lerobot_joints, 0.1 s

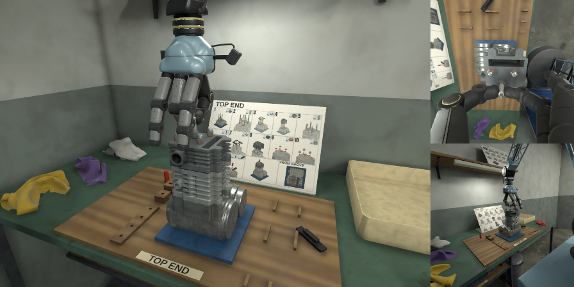R joints 7 13 -6 107 1 59 162, 625 -123 298, 1 -1 -100, -100 -8 -1, 6, tips 0 -17 157, 30 95 176, 0 12 159, -30 95 176. Torso joints 456. Base. Camera 204 -407 442, 82 45 -35, 48 -88 -1
{"j1.pos": 6.7, "j2.pos": 13.4, "j3.pos": -6.4, "j4.pos": 107.2, "j5.pos": 1.3, "j6.pos": 59.0, "j7.pos": 161.7, "grip.pos": 4, "thumb_x.pos": 0.0, "thumb_y.pos": -17.0, "thumb_z.pos": 157.4, "index_x.pos": 30.3, "index_y.pos": 94.7, "index_z.pos": 176.3, "middle_x.pos": 0.0, "middle_y.pos": 11.9, "middle_z.pos": 159.1, "ring_x.pos": -30.3, "ring_y.pos": 95.0, "ring_z.pos": 176.1, "t1.pos": 456.1, "forward.pos": 0.0, "left.pos": 0.0, "turn_left.pos": 0.0}

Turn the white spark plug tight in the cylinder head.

{"j1.pos": 6.5, "j2.pos": 13.2, "j3.pos": -6.4, "j4.pos": 107.4, "j5.pos": 1.3, "j6.pos": 59.0, "j7.pos": 162.2, "grip.pos": 5, "thumb_x.pos": 0.0, "thumb_y.pos": -17.4, "thumb_z.pos": 157.3, "index_x.pos": 30.3, "index_y.pos": 95.1, "index_z.pos": 176.3, "middle_x.pos": 0.0, "middle_y.pos": 12.9, "middle_z.pos": 159.1, "ring_x.pos": -30.3, "ring_y.pos": 95.5, "ring_z.pos": 175.7, "t1.pos": 456.0, "forward.pos": 0.0, "left.pos": 0.0, "turn_left.pos": 0.0}
